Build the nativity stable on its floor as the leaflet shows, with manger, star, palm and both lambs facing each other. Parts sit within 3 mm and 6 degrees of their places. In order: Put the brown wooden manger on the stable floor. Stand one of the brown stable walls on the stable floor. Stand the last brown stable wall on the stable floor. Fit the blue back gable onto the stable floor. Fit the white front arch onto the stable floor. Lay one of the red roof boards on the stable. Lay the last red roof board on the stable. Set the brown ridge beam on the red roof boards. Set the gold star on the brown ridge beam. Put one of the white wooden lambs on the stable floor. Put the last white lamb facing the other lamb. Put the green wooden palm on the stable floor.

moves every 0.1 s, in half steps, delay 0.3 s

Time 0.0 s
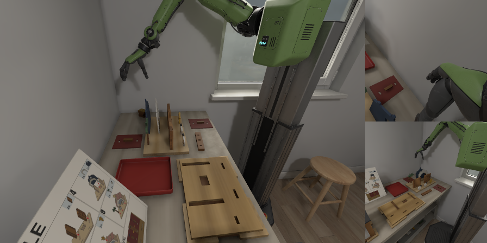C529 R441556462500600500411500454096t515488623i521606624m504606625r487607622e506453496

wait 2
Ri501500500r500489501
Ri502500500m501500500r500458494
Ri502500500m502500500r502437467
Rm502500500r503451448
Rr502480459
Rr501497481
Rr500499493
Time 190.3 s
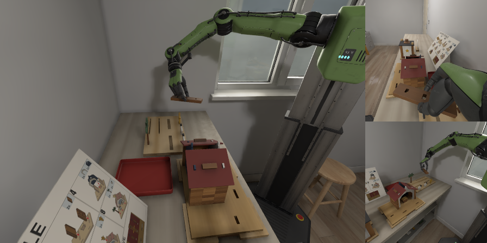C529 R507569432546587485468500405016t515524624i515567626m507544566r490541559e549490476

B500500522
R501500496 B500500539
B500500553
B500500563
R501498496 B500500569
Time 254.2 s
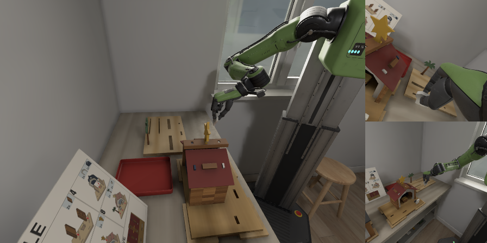C529 R544578405486599502401485508000t515538624i516557626m507544567r490542559e574545476

hold
hold
hold
B500500503
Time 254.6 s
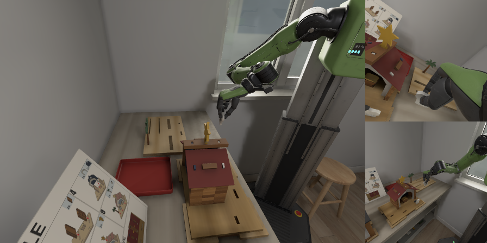C529 R546577403487599501401487509000t515538624i516557626m507544567r490542559e576548473

B500500512
B500500527
B500500542
R501500496 B500500553
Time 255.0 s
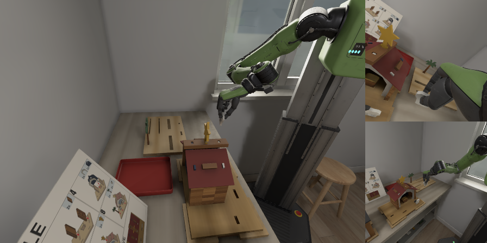C529 R546577402487599501401487508000t515538624i516557626m507544567r490542559e575548472

B500500562
B500500569
B500500574
B500500574
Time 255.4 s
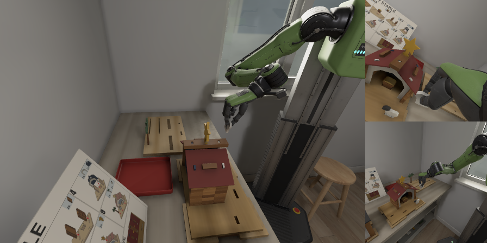C529 R552577383487599499401487493000t515538624i516557626m507544567r490542559e570548457

B500500572
B500500567
B500500559
B500500550
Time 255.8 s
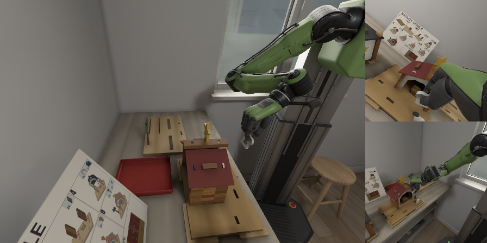C529 R565577358488599496405487471000t515538624i516557626m507544567r490542559e566548434

B500500538
B500500524
hold
R499500504
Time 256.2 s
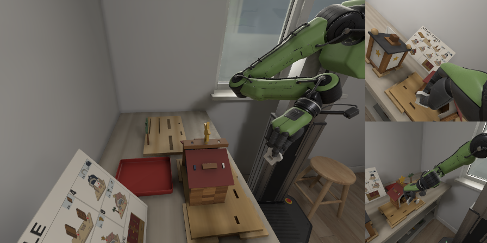C529 R577577343489599495411487457000t515538624i516557626m507544567r490542559e566548418

hold
hold
hold
hold
